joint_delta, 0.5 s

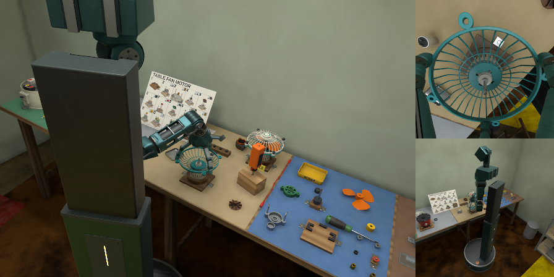R joints 46 -6 113 16 -70 156, 328 -215 915, 0 0 -100, -93 38 0, 148, tips 0 -93 146, 82 47 145, -82 47 145. Torso joints 811. Base. Camera -725 -325 1747, 83 6 -56, 13 -99 7

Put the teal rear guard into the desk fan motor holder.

R500498486502515496500t500504502i496497503m504497503 B500500500
